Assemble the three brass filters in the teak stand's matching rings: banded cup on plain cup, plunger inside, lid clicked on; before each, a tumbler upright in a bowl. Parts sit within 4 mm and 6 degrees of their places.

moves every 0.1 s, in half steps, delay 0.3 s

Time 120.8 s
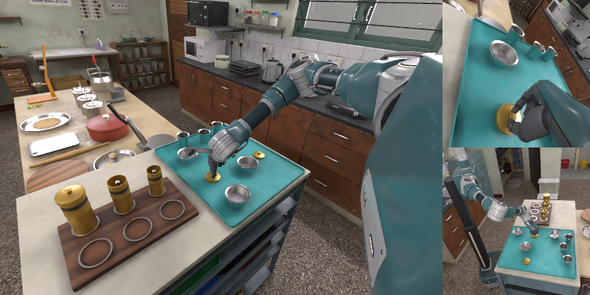C534 R497634408500600500483500599003t515533624i516558625m506543571r491541563l479539557e565542413

R482402486500490500500e515458506
R463408474500488500500m500500497r500500497l500500498
R442426461501488498500
R425448450501488498500m500500497r500501498l500501498
R416464446500488500500
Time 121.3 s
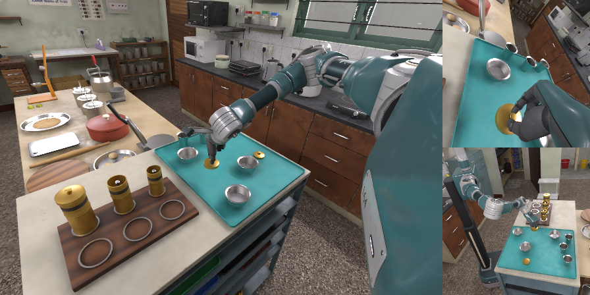C534 R493613406499600500476500597002t515533624i516558625m507544567r490540559l479539554e568533414

R413472443500490500500
R413476443502490501500m500501499r500501499l500501499
R414478441502490501500
R413478443499490502500
R413478443499490502500r499501499l500501500
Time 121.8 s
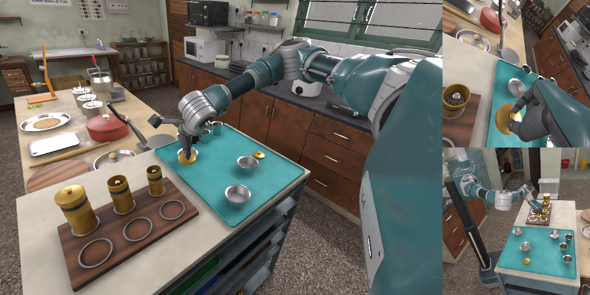C534 R470603392500600500466500594003t515533624i516558625m507544564r490541557l478540552e547531410

R413478443500490500500
R414478441500490500500
R414480441500490500500
R413482443501490503500
R425492450501492503500
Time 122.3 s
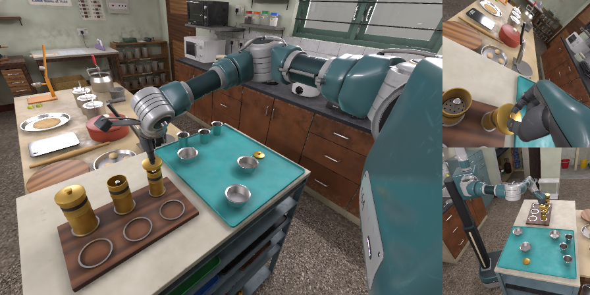C534 R446597378500600500458500591003t515533624i516558625m507545563r490543556l478542551e525530398

R448506464499492502500
R472512480500494500500
R490506492
hold
hold
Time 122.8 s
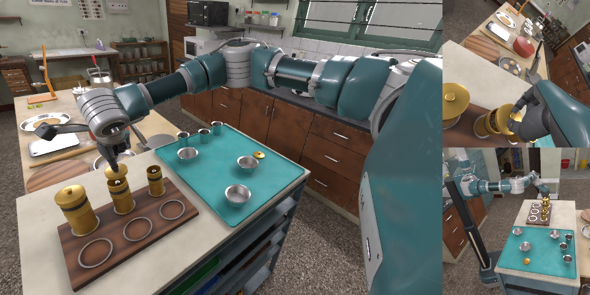C534 R428596367500600500451500587003t515533624i516558625m507545563r489543556l478542551e512531386

hold
R502508496
R502518494
R502522494
R502520494
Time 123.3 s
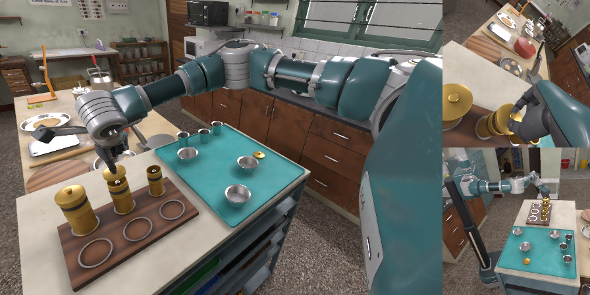C534 R428597367500600500451500587003t515533624i516558625m507545563r489543556l478542551e511531386

R502512496
hold
hold
hold
R501500498
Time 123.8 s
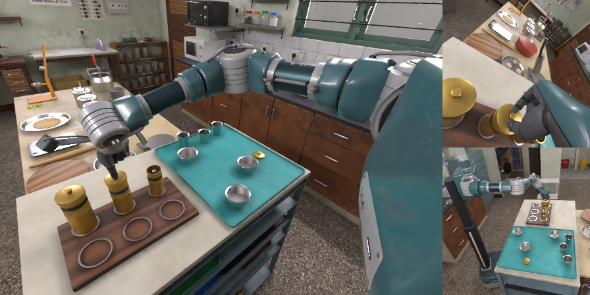C534 R428601367500600500451500587003t515533624i516558625m507545563r489543556l478542551e511533386

R501502498
R501510498
R501514498
R502516496
R502514496
R503514497
R503518497
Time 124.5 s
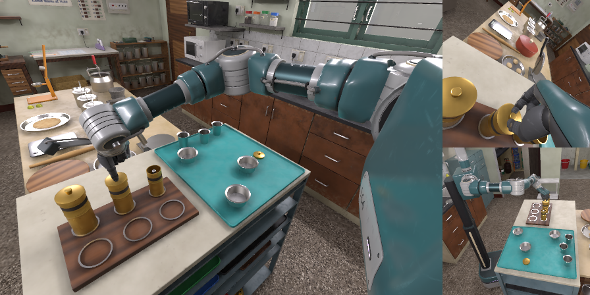C534 R428604367500600500451500587003t515533624i516558625m507545563r489543556l478542551e511535385

hold
hold
R503508497
R503500497
R502494496
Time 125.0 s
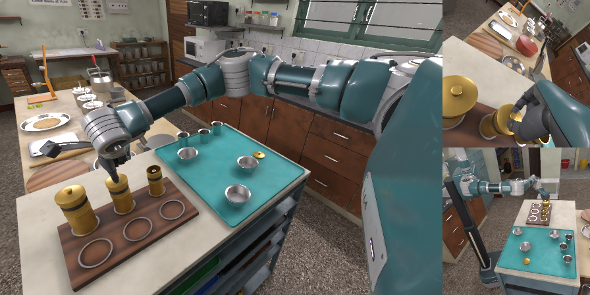C534 R428605367499600500451499587003t515533624i516558625m507545563r489543556l478542551e511535385

R503490497
R503488497
hold
R502496496
hold
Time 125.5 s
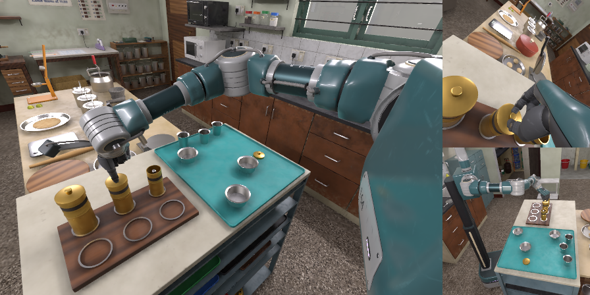C534 R428604367500600500451500587003t515533624i516558625m507545563r489543556l478542551e511534385

Rt502508498i501493498
R502504496t500503499i500498499
R502508496t500499500i500501500
R502506496i500501500
Rt500498500i500501500
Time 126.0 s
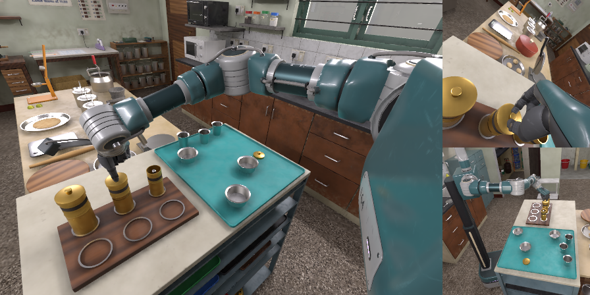C534 R428603367500600500451500587003t515533624i516559625m507545563r489543556l478542551e511534385

Rt500497500i500502500
R503498499t500495500i499505500m500500502r500499501l500499501
R504478500i499506500m500498504r501497503l500500503
R513462505500498500500t500498500i499505500m500499507r500498506l501498505
R541472525i500502500m500500504l501499503
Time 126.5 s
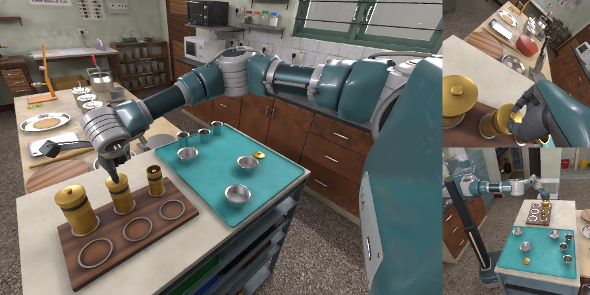C534 R428605367500600500451500587008t515530624i516561625m507545563r489543556l478542551e511535385

R574496547500496500500m500500502r500500503l501498505
R588512559500496500500i500499500m499500502r500500502
R588518559500496500500r500500502
R587520557m500500502r500500502l500500502
R586522554500496500500m500500502r500500502
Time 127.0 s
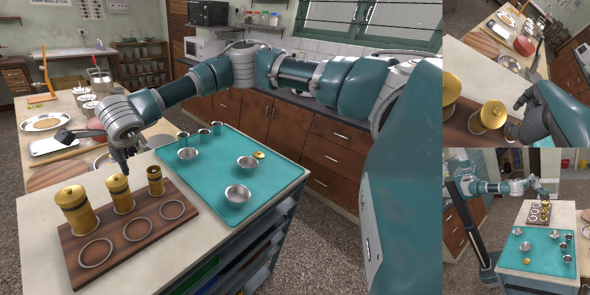C534 R439600374500600500449500586013t515527624i515567625m507543569r490540562l479539557e523531397

R588520555500496500500m500500502r500500502
R589520558501496498500m500500502
R589520558501496498500m500500502e599494534
R587522557500496500500m500501502
R585520556500496500500
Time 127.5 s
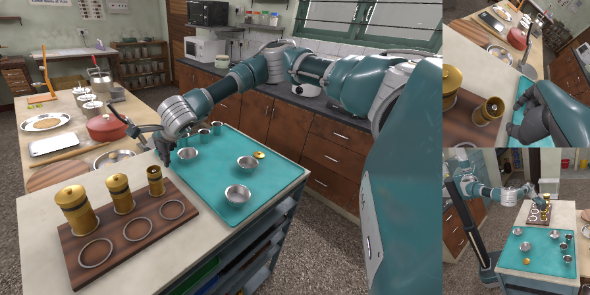C534 R463606390499600500446499584012t515527624i515567625m506543572r490540566l478539560e548532410

R587520557
R587520557500496500500
R587520557e602494498
R587520557500496500500e601494491
R587520557500496500500
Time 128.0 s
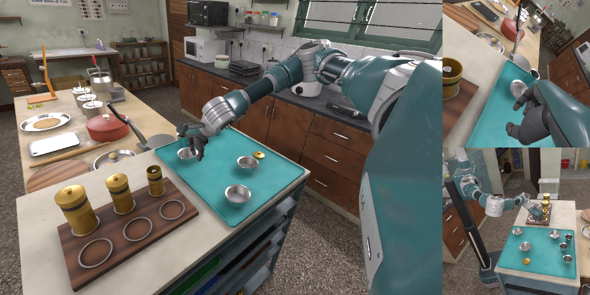C534 R487612407500600500443499582013t515527624i515566625m506543574r490540566l478539560e576532415

R587522557
R587520557500498500500
R587520557500496500500
R586520559
R586518559500498500500
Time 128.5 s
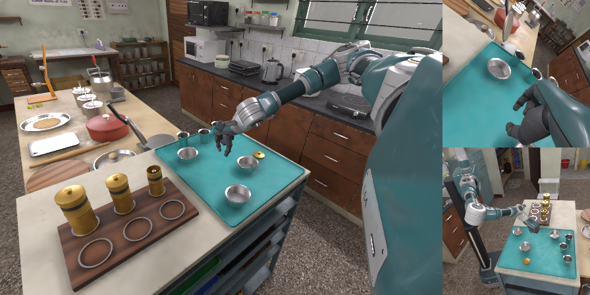C534 R511618423500600500440500580013t515527624i515566625m506544574r490540566l478539560e602531410

R587520557500496500500
R585520556e548494472
R581518555500496500500e540496475
R564514543
R546510530
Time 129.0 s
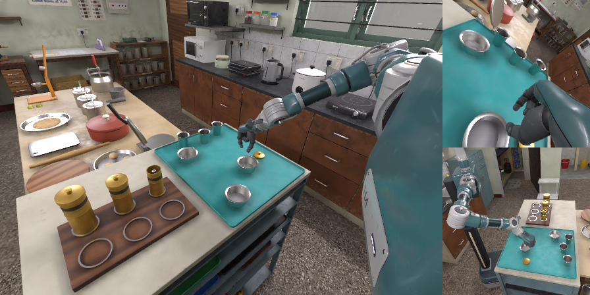C534 R535624439500600500437500578013t515527624i515566625m506544574r490540566l478539560e618529403

R523504513
R507500503
hold
hold
hold
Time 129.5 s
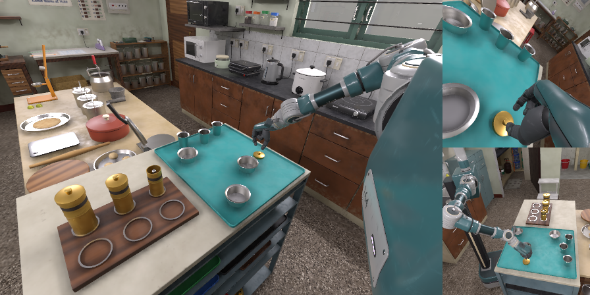C534 R548627448500600500436500577013t515527624i515566625m506544574r490540566l478539560e623528400

hold
R500500496
hold
R500500496
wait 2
R504516500
R508534501
R506538500
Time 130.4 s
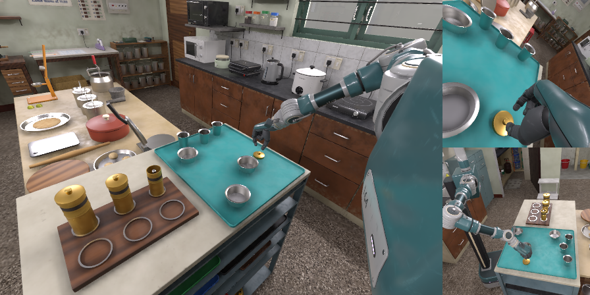C534 R548627448500600500436500577013t515527624i515566625m506544574r490540566l478539560e623528400

R503532499
R501518498
hold
hold
Rt500503500i500497500
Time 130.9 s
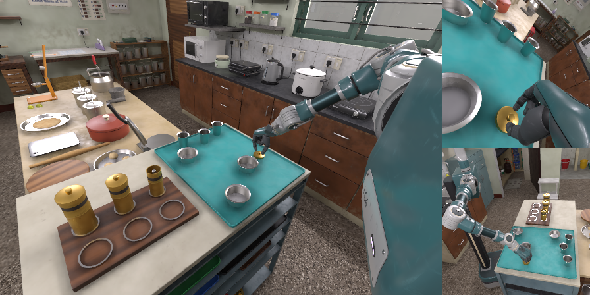C534 R549635448500600500436500577013t515527624i515566625m506544574r490540566l478539560e618530403

R501500498t500505500i500495500
Ri500495500
Rt501504500i501494500
Rt500499500i501493500
Ri501493500
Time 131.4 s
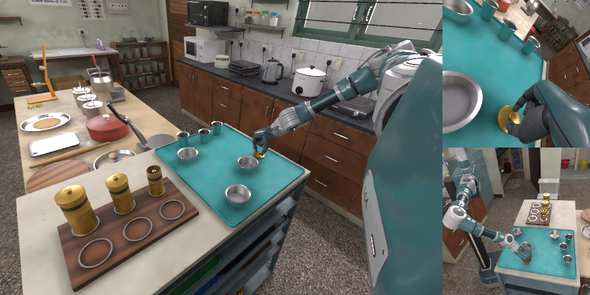C534 R549635448500600500436500577008t515530624i515564626m506544574r490540566l478539560e618530403

Ri501492500
Ri501491499
Rt501506499i501493498
Rt501511497i501491496m500500497r500501498l501500498
R502496496t502515496i502490496r500500497
